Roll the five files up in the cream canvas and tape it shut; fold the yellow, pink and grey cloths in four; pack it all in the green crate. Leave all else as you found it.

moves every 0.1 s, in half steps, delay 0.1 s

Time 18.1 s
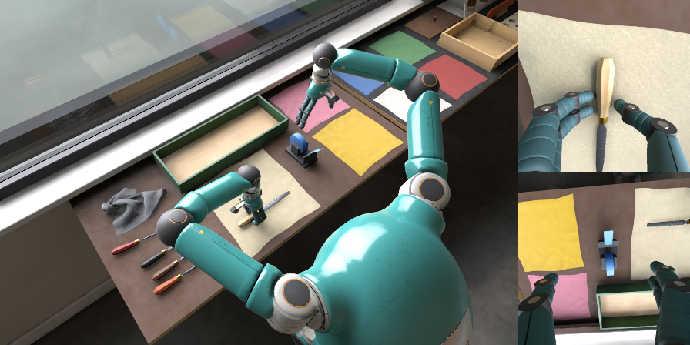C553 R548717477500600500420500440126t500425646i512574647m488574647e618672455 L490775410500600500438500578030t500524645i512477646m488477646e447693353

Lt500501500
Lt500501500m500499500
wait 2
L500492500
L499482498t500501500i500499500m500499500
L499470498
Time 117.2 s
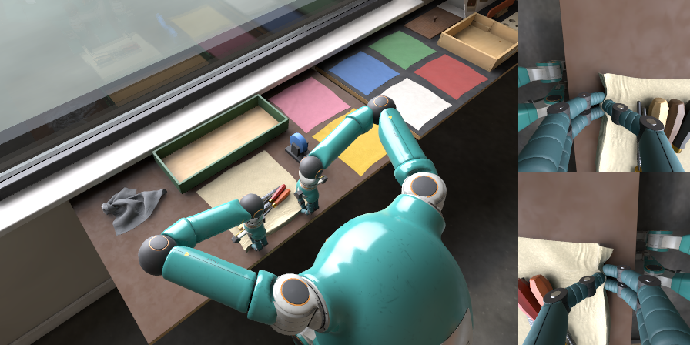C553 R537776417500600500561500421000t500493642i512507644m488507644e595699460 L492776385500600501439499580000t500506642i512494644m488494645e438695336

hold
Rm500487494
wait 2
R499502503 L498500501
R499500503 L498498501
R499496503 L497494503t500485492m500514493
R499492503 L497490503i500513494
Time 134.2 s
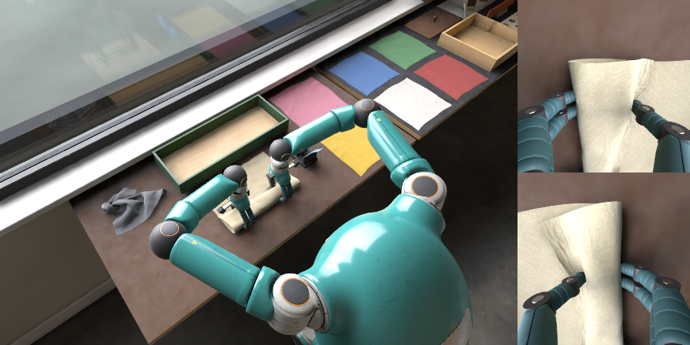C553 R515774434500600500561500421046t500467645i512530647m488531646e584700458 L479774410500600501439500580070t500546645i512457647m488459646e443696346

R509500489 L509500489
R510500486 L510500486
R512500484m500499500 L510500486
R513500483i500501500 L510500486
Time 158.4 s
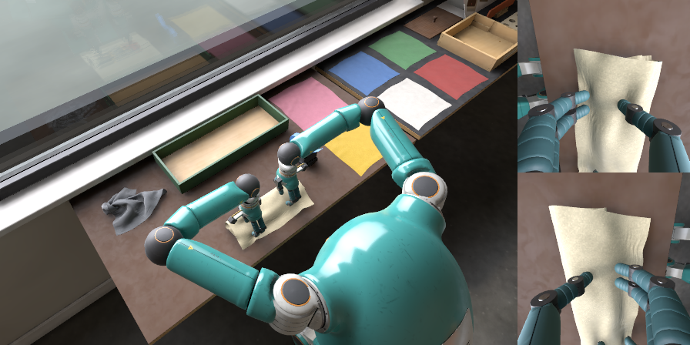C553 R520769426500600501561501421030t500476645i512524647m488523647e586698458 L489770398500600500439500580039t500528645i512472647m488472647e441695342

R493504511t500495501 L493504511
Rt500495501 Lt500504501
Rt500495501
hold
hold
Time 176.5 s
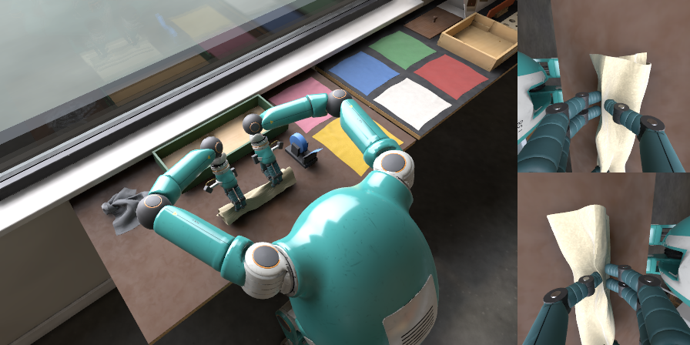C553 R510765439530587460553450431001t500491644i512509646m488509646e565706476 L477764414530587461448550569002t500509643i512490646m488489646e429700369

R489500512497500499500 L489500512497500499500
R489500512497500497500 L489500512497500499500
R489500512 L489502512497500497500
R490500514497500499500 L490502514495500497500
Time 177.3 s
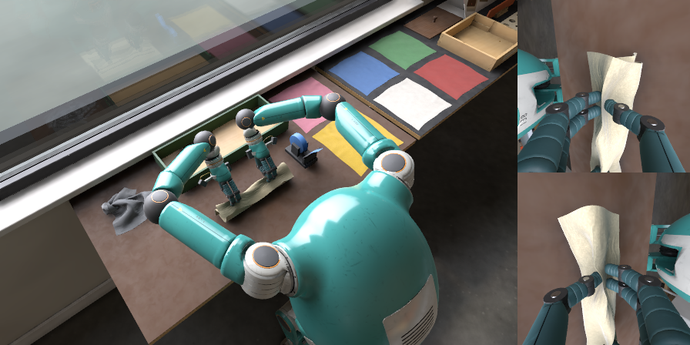C553 R506765445534583455550444434001t500491644i512509646m488509646e560707474 L473764420534583455450556566002t500509643i512490646m488489646e432703374

R489506512494500494500 L489506512494500496500
R490506514494500494500 L489506512494500496500
R490506514494500496500 L490506514494500496500
R490508514494500496500 L488508514494500496500
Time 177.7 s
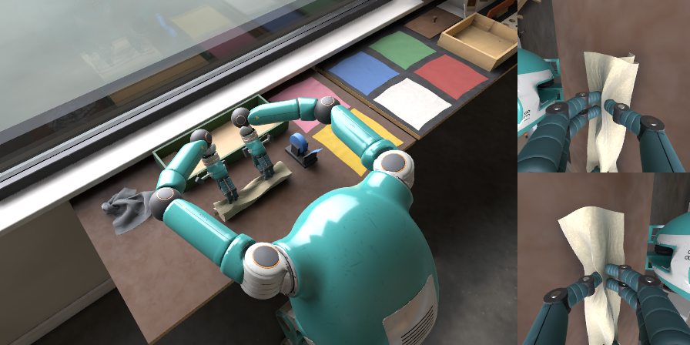C553 R503766448537579451548439437001t500491644i512509646m488509646e556709472 L470765422537579452452561563002t500509643i512490646m488489646e434705377

R491508511494500496500 L490508514492500496500
R491508511494500496500 L490508514492500496500
R492510513494498496500 L490510514494500496500
R492510513494500496500e478502484 L490512514494500496500
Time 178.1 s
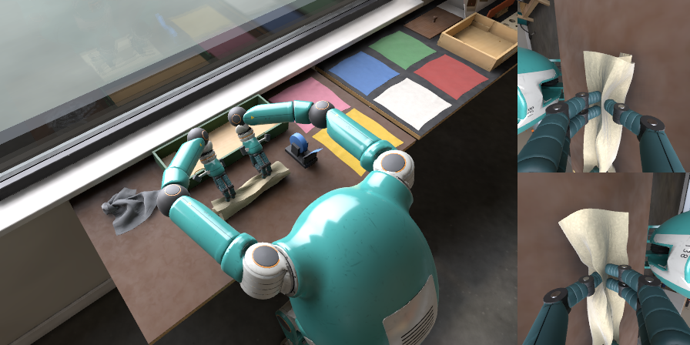C553 R501767450540575447546434440001t500491644i512509646m488509646e551711469 L468766425540575447454566560002t500509643i512490646m488489646e438708382

R491510511496500495500e476498483 L489512512495500497500
R491512511497500497500e476500483 L491514511497500499500
R492512509497500499500 L490516509497500499500
R492512509497500499500 L492516509497500499500m500512495
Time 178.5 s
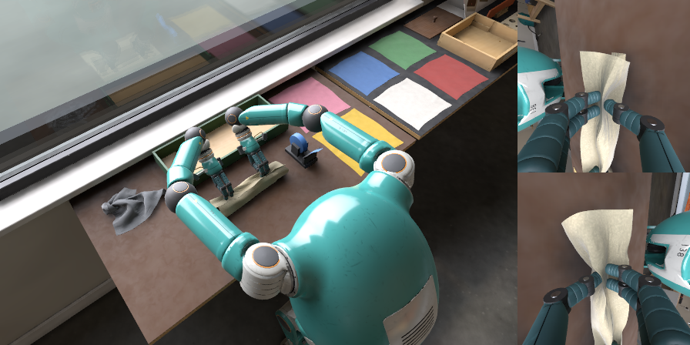C553 R500769453542572445543430443001t500491644i512509646m488509646e545712465 L466768428542572445457570557003t500509643i512489647m488488646e442710386

R494514508 L494518508
R496512506 L494518506500500500500
R498510501500498500500
hold
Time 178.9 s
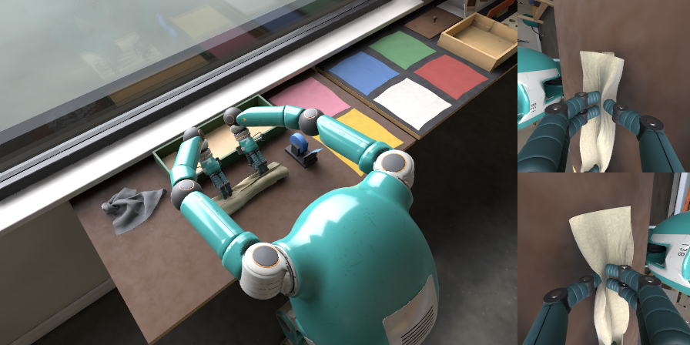C553 R499771454543571444543429444001t500491644i512509646m488509646e542714462 L465770429544570443458571556002t500508643i512489646m488489646e446713389

R500500500 L499506498501500502500
hold
hold
R500500500503502503500t500514493i500488495m500487495 L501506497504500505500t500488494i500514494m500514494
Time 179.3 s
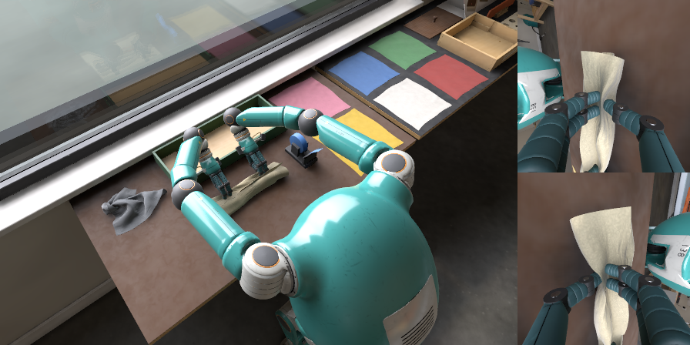C553 R499771454543571444543429444001t500491644i512509646m488509646e542714462 L465770429543570443458571556002t500508643i512489646m488489646e446713389

R501500497506502504500t500517491i500485493m500485493 L501504497508500506500t500487494m500515494
R501500497509500508500t500513494i500489495m500489495 L503502495511500509500t500491496i500511496m500512496
R501500497513500508500t500503499i500498499m500498499 L503502495514500512500t500493497i500510496m500510496
R503500497514500510500t500496501i500504501m500503500 L503502495517498513500t500496498i500507497m500507497
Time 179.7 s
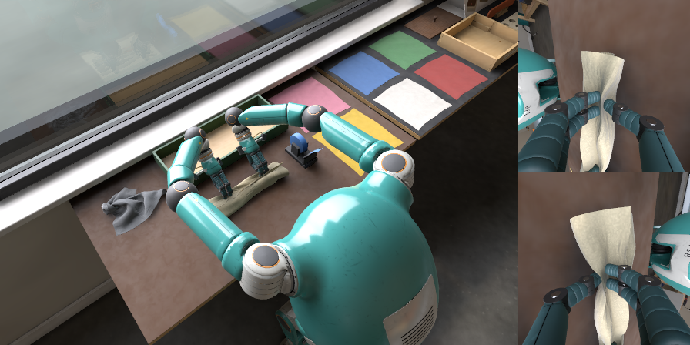C553 R499770454540575448546434440001t500491644i512509646m488509646e545712465 L465769429540576448454566560002t500508643i512489646m488489646e443711387

R505500496514500512500t500493501i500506501m500506500 L504502494519498515500t500503500i500500499m500500499
R504498494514500512500t500492501i500507501m500507501 L504502492519500515500t500508502i500495501m500496501
R503498495514500512500i500507501m500507501 L504504492517500513500t500508502i500493501m500494501
R503498497511500509500t500496500i500508500m500508501 L504504492514500510500t500509501i500491501m500492501
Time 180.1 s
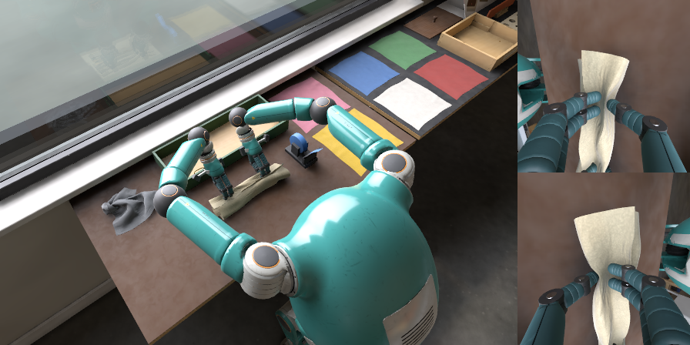C553 R499770453533584457551445433014t500483645i512515647m488515646e552708470 L466769429532585459448552568010t500514645i512487646m488487646e436706380

R503500497506500506500t500497500i500507499m500508500 L504502494509500508500m500493500
R503500495506500504500t500497500m500508500 L504504494506500506500t500505500i500492501m500492501
R503500495506500504500t500496500i500503500m500508500 L504504494506500504500t500503500i500492500m500492500
R505500496506500504500t500496500 L504504494506500504500t500503500i500491500m500492500
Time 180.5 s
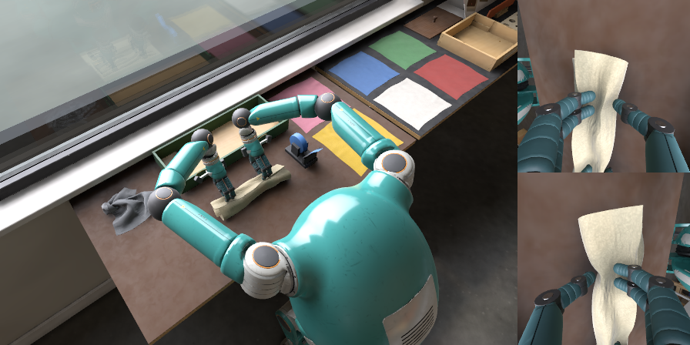C553 R500770452529588462553452430026t500479646i512522646m488523646e556705472 L466769428527590465446544571026t500522646i512479646m488479647e434703377

R505502496506500504500t500495500i500503501m500507500 L504504494506500504500t500504500i500491500m500492500
R503502497506500504500 L504504494508500504500t500504500i500492501m500492500
R503500495506500504500t500495500i500504500m500506500 L506504492508500504500t500506500i500491501m500492500
R503500495506500504500 L504502492506500504500m500494500
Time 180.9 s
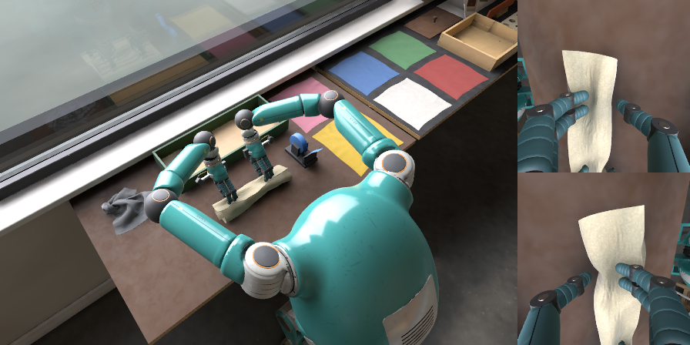C553 R501771451526590466555457428036t500474646i512525647m488529646e558704473 L467770427524592469445539573039t500526646i512470646m488470646e432702374

R503500495506500504500t500495500i500505500m500505500 L504502494506500504500t500505500i500493500m500493500
R503498497506500506500 L503500497506500506500m500498500
R503496497506500506500t500496500i500505500m500505500 L503498497506500506500t500505500i500495500m500498500
R503494495508500504500t500497500i500504500 L504496494506500504500m500500501
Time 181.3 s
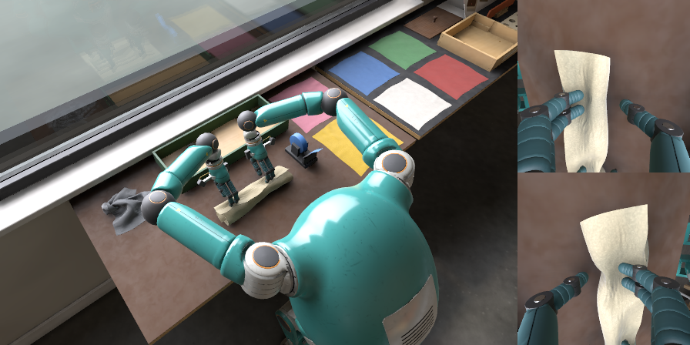C553 R501770451522593470556463426045t500469646i512529647m488534646e561703474 L467770426520594473443534575051t500532646i512463646m488464646e431701372

R503492495508500504500t500496500i500505500m500505500 L504494494508498504500t500505500i500495500m500499500
R505490496509500508500t500496500i500504500m500505500 L503494495510500505500i500496500
R507490496509500510500t500495500i500505500m500505500 L504492494511500507500t500504500i500495500m500498500
R506488494512500511500t500496500i500504500m500502500 L504490494511500509500t500503500
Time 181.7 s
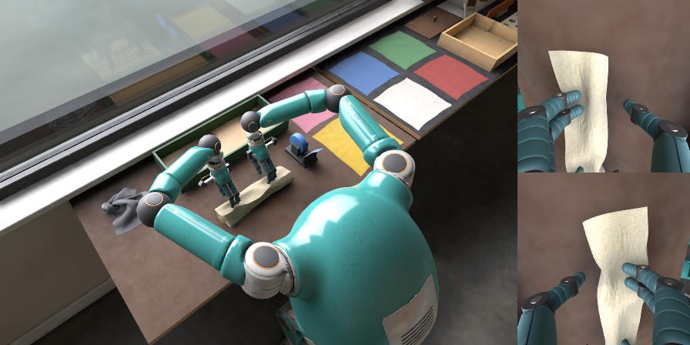C553 R502769450518596477558471424054t500465646i512534647m488538646e563700475 L468769425516596479442527577058t500537646i512460646m488463646e429699370

R506486494514500512500t500495500i500505500m500502500 L504488492512500511500t500504500i500496500m500496500e492478482
R508484493516500512500 L503486491514500512500m500497500e491474480
R510484493516500512500t500496500i500504500m500502500 L503482491514500510500t500504500i500497500m500496500e494474481
R510482493514500510500t500497500i500503500 L503482491513500508500i500501500e494480481
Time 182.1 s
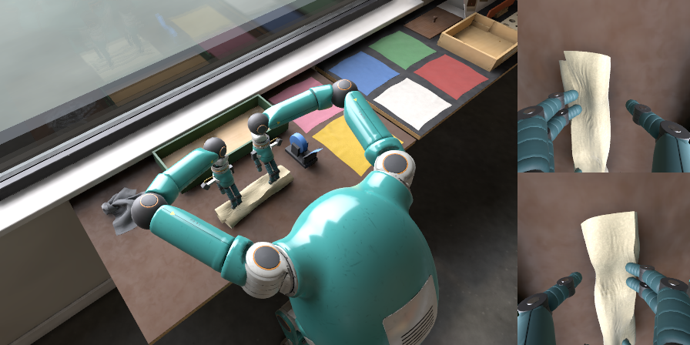C553 R503766448509599488560485421063t500460646i512539647m488540646e568696477 L469766424508599489440514579066t500541646i512456646m488460647e428695366

R508480493512500511500t500497500i500504500m500503500 L504482492511500509500t500503500i500501500m500497500
R509490495509500508500 L503490491509500508500
R505488496508500506500 L501488496508500506500
Rt500499500
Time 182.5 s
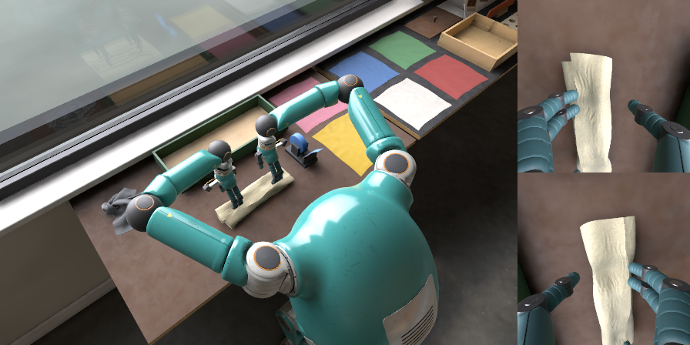C553 R505762447502600497561496421069t500457646i512543647m488543646e571692477 L469762422502600497440503580070t500544646i512456646m488457647e426691362

R500498500 L499498498
hold
hold
hold
hold
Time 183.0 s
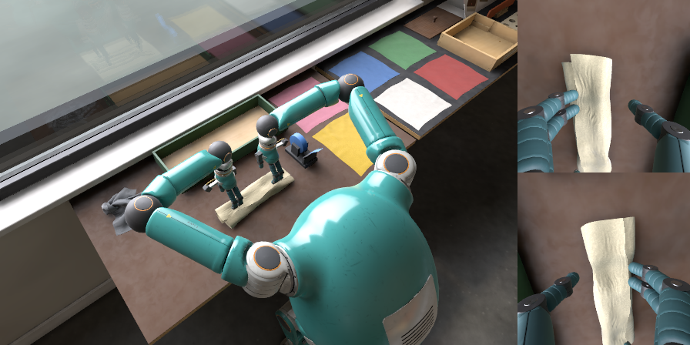C553 R505762447502600498560497420070t500456646i512543647m488543646e572691477 L469762422502600498440502580070t500544646i512456646m488457647e426690361

L499500503
R497500503 L497500505 B498500500
R496500506 L496500506 B497500500
R496500506 L496500506 B495500500
R493500511 L492500509 B494500500
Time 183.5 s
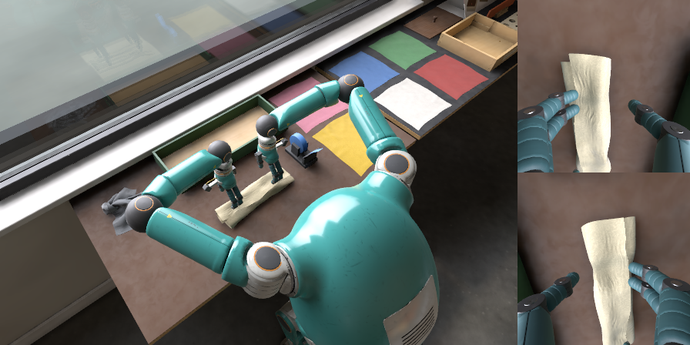C553 R505762447502600498561497420070t500456646i512543647m488543646e572691477 L469762422502600498439503580070t500544646i512456646m488457647e427691361

R490500514 L491500511 B492500500
R488500514 L490500514 B491500500
R488500514 L488500516 B490500500
R487500517 L485500519 B489500500
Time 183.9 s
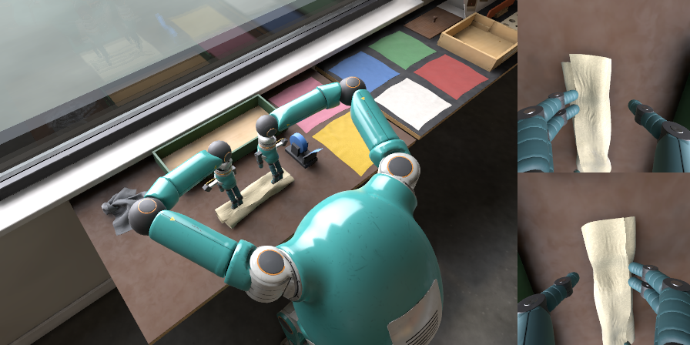C553 R505762448502600498560497420070t500456646i512543647m488543646e573691474 L469762422502600498439503580070t500544646i512456646m488457647e429691360

R485500519 L483500520 B488500500
R483500520 L484500522 B487500500
R482500523 L484500522 B486500500
R483500524 L482500523 B485500500
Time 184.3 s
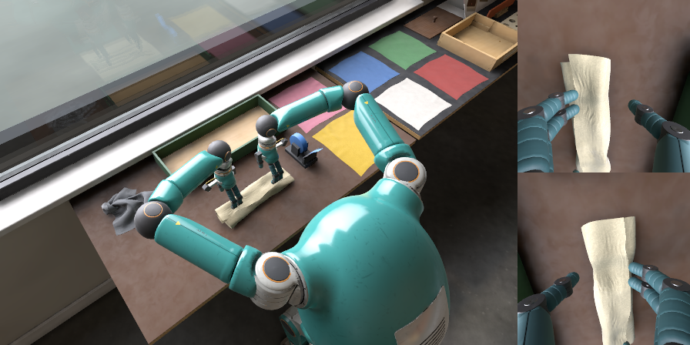C553 R505762448502600498560497420070t500456646i512543647m488543646e574692469 L469762422502600498439503580070t500544646i512456646m488457647e433692357

R481500525 L481500525 B485500499
R481500525 L479500526 B484500499
R479500526 L479502528501500502500 B484500500
R479500526 L481500525 B484500500
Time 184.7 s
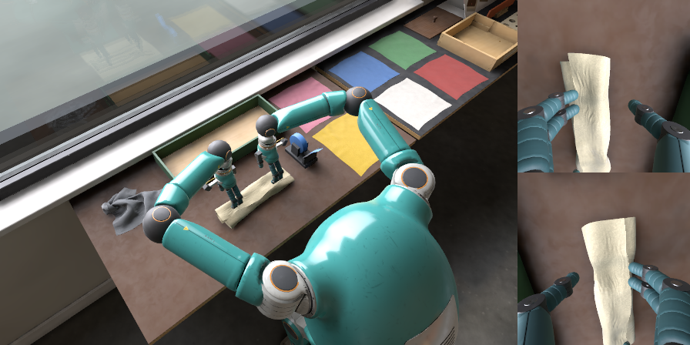C553 R505762448502600498560497420070t500456646i512543647m488543646e576693463 L469762423502600498440503580070t500544646i512456646m488457647e438693355

R479500526 L479500526 B484500500
R481500525 L479500528 B483500500
R481500525 L481500527 B483500500
R481500525 L481500525 B484500500
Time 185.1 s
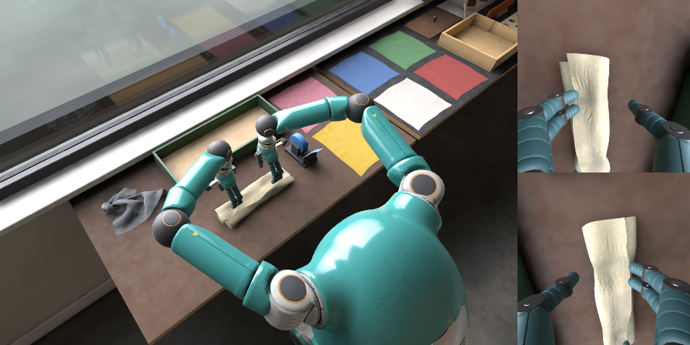C553 R505762448502600498560497420070t500456646i512543647m488543646e577694456 L469762423502600498440503580070t500544646i512456646m488457647e445694353

R481500525 L481502525 B485500500
R481502525 L480502523 B486500500
R482502523 L482500523 B486500500
R483500520 L483500520 B487500500
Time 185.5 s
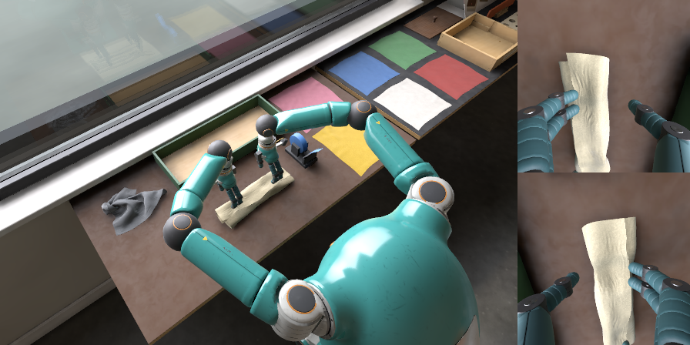C553 R505762448502600498560497420070t500456646i512543647m488543646e578695450 L469762423502600498440503580070t500544646i512456646m488457647e451695351

R485498518 L485500519 B488500500
R487500517 L485500519 B489500500
R488500516 L487500517 B490500499
R490500514 L490500514 B491500499
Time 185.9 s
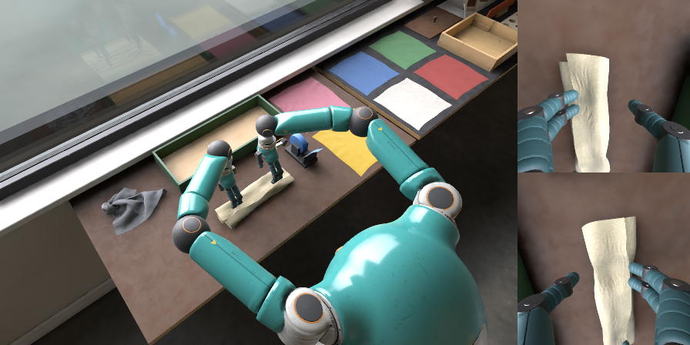C553 R505762448502600498560497420070t500456646i512543647m488543646e578696444 L469762423502600498440503580070t500544646i512456646m488457647e456696350

R491500511 L491500511 B492500500
R493500511 L493500511 B494500501
R494500508 L494500508 B496500500
R494502506 L496500506 B497500500
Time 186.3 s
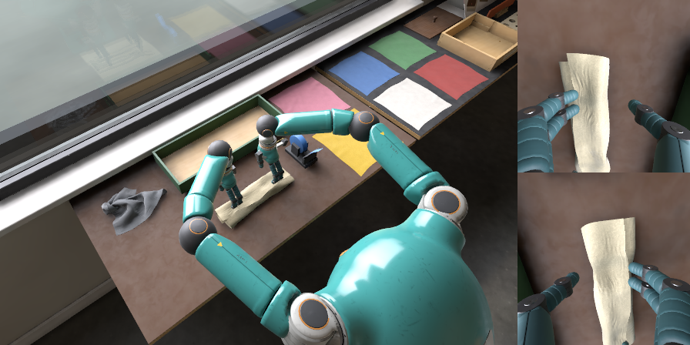C553 R505762448502600498560497420070t500456646i512543647m488543646e578697440 L469762422502600498440503580070t500544646i512456646m488457647e460697349

hold
R500500500 L500500500
hold
hold
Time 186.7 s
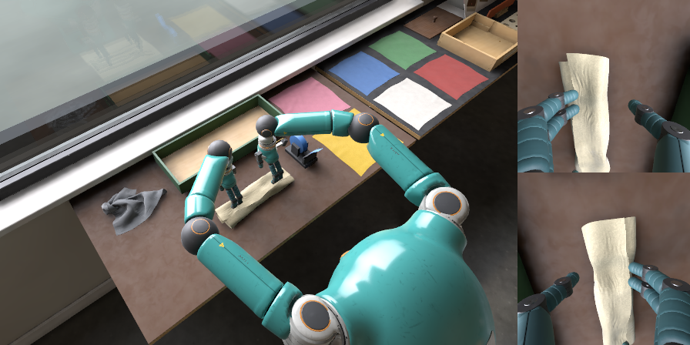C553 R505762448502600498560497420070t500456646i512543647m488543646e577697439 L469762423502600498440503580070t500544646i512456646m488457647e461697349

Rt500498501i500502501m500502501
Rt500491502i500509502m500509502
Rt500483502i500519501m500520502
Rt500476500i500521500m500521501
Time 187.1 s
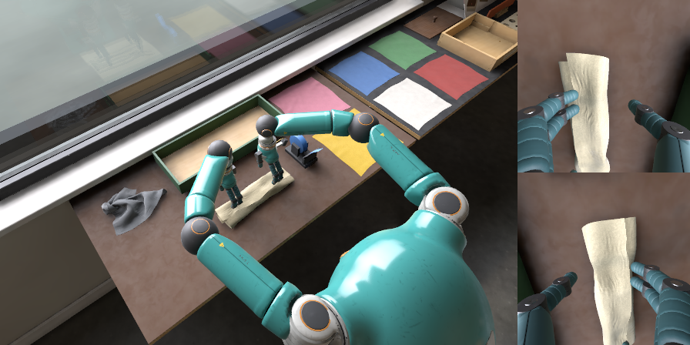C553 R505762448502600498560497420082t500450647i512549648m488549648e578697439 L469762423501600498440503580070t500544646i512456646m488457647e461697349

Rt500480499i500521498m500520498
Rt500489499m500513498
Rt500492498
Rt500496498
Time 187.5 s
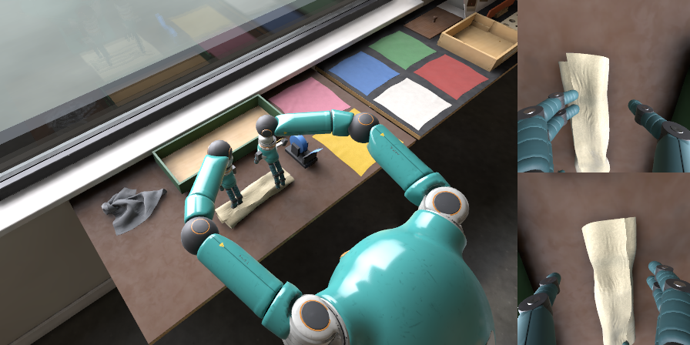C553 R505762448502600498560497420126t500428647i512572647m488573647e578697439 L469762423502600498440503580070t500544646i512456646m488457647e461697349

Rt500498499
R499496498t500503501i500498501m500498501 L500498500500502500500t500499500i500501500m500501500
R503490497503500501500t500501500i500499500m500498500 L500498500500504500500
R507482496506500504500t500502500m500499500 L500496500500508500500t500498500i500502500m500502500
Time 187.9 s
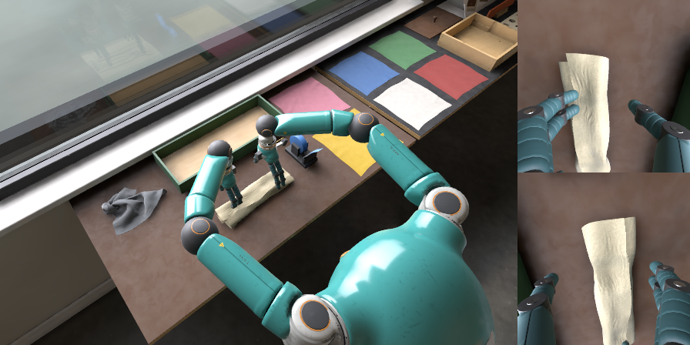C553 R505761448502600498560497420126t500426646i512573647m488573647e578697439 L469762423501600498440503580070t500544646i512457646m488457647e461697349

R509474495506500506500t500506502i500496501m500495501 L500494500503512501500t500494500i500505500m500505500
R511468496506500506500t500504500i500496500m500496500 L500494500503514501500t500499500i500501500m500501500
R513468496508500506500t500503499 L500494500502516499500t500493499i500506500m500505500
R517470495508500506500t500502499i500498499m500498499 L500494500502518499500t500498500i500503500m500503500
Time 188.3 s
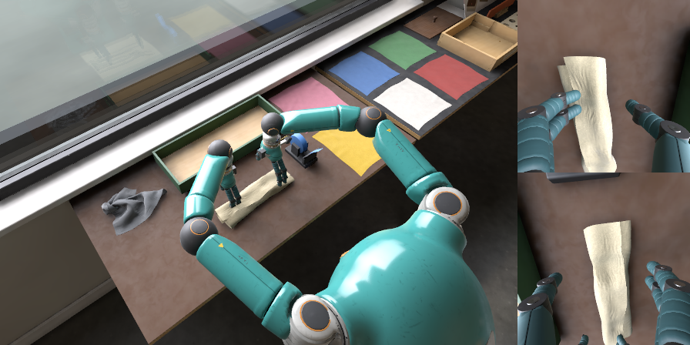C553 R507755447497600503560504420120t500431647i512568648m488568648e582693441 L469761423501600499448502585063t500540646i512459646m488460647e461696349

R520470496508498506500t500502499i500497499m500497499 L500494500501518502500t500496500i500503500m500503500
R520472496508498506500t500503499i500497499m500497499 L502492499501516502500t500492499i500507500m500507499
R522476495508500506500t500503500i500496500m500496500 L503492501503518501500t500498500i500501500m500501500
R523480495509500508500t500503500i500495500m500495500 L500492500502520499500t500494500i500505500m500505500
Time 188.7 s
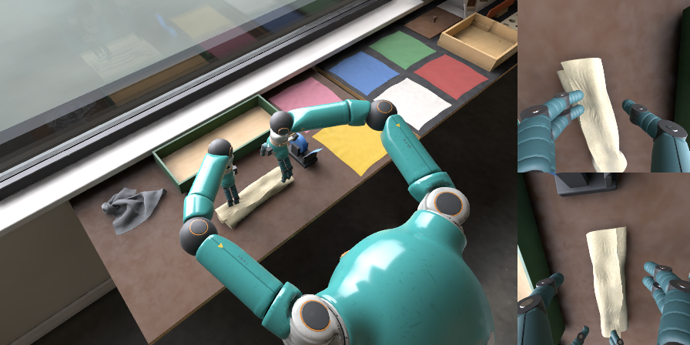C553 R511749446493599510561512421113t500434645i512564647m488565647e589688443 L469759423500600500460500592051t500533645i512465646m488466646e460696348

R528480495509500508500t500503500m500495500 L500492500500522500500t500502500i500501500m500501500
R534482495508500506500t500503500i500495500m500495500 L500492500500522500500t500499500m500501500
R539482498508500506500t500503500i500496500m500496500 L502492499500522500500t500501500i500502500m500501500
R541482497509500508500t500503500i500495500m500495500 L501492497500524500500t500499500i500501500
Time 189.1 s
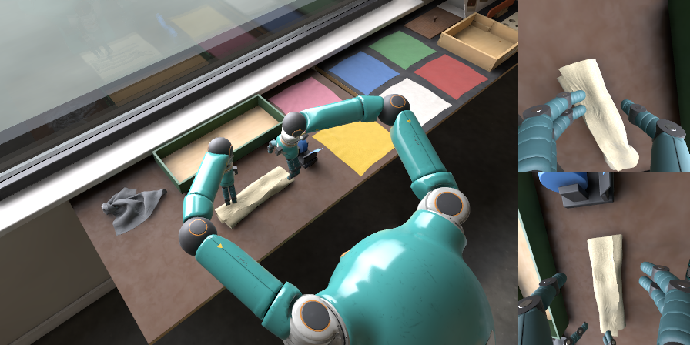C553 R518745445487598517560521423104t500438645i512559647m488559647e598685445 L469757423500600500476500597049t500533645i512467646m488467646e460695348

R546482498509498508500t500503500i500496500m500496500 L501490497500524500500t500494499i500504499m500505499
R548484499508498506500t500506500i500495500m500495500 L503490497500522500500t500499500i500501500m500501500
R550484499508500506500t500504500i500495500m500496500 L505490496500522500500t500494499i500505499m500505499
R550486499508500506500t500509500i500495500m500495500 L503492497500524500500t500498501i500502501m500502501
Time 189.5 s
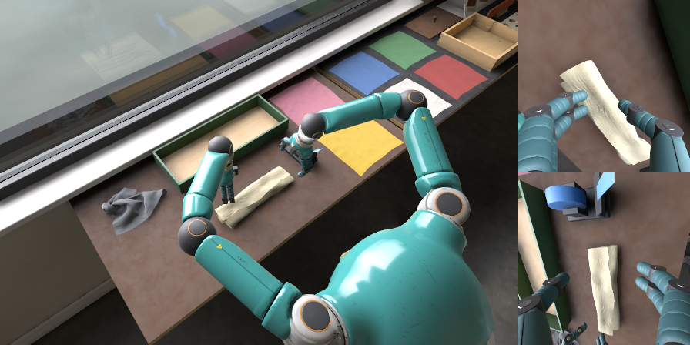C553 R528741445482595524559530425093t500443646i512554647m488554647e610682446 L470755422500600500493500600043t500530645i512469646m488470646e460694347

R551486501508500506500t500503500i500496500m500496500 L504492499500524500500i500504501m500503501
R549488503506500506500t500508500i500495500m500495500 L506492498500522500500t500498501i500504501m500503501
R548490506507500508500t500501500i500495500m500495500 L506492498500522500500t500498500i500501500m500501500
R546492506509498508500t500507500i500495500m500495500e558490490 L503492497500524500500t500492498i500505499m500506499
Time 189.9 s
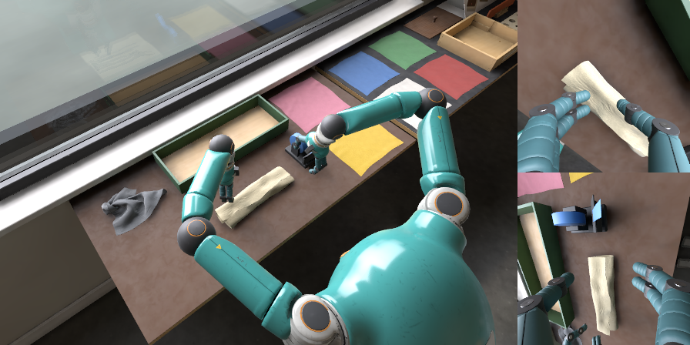C553 R539738445476593529557538427081t500450646i512548646m488548647e623681446 L471753421500600500511500599036t500527646i512473647m488473647e460694347

R542492506510498505500t500502500i500496500m500496500 L503494497500524500500t500498500i500502500m500502500
R536492507508500506500t500508500i500495500m500495500 L506496498502524499500t500494499i500506499m500506499
R533496511508500506500t500502500i500495500m500495500 L506498498500522500500t500500501i500502500m500502500
R529498512508500506500t500507500i500495500m500495500 L504496499500522500500m500501500
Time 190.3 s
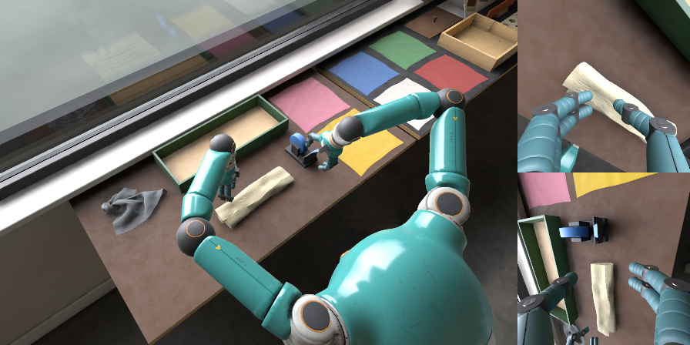C553 R548736446472589536555546430070t500455646i512543646m488543647e635679444 L472752421500600500529500596027t500521645i512477646m488478646e459693346

R523500512506500506500t500504500i500496500m500495500 L504498499500524500500t500495499i500504499m500504499
R517500513506500506500t500504500i500495500m500495500 L506500498500524500500t500497500i500502500m500502500
R515502514506500504500t500505500i500495500m500495500 L506500498500522500500i500504501m500504501
R515506514505500503500t500505500i500495500m500495500 L506500500500522500500t500498501i500503501m500503501
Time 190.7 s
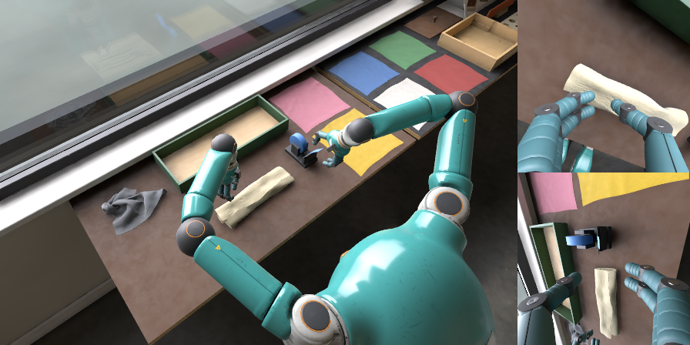C553 R552736449467585541553552433060t500460646i512537646m488537647e643680442 L473752421500600500546500589021t500518645i512480646m488480646e459693346

R513506515506500504500t500505500i500495500m500496500 L506500500500524500500i500504500m500504500
R511508515506500504500t500505500i500495500m500495500 L506500500500524500500t500499500i500501500m500501500
R511510515506500504500t500505500i500495500m500495500 L506500500500524500500t500494498i500505499m500505499
R509512516506500504500t500505500i500495500m500495500 L509500501500524500500t500497500i500503500m500503500
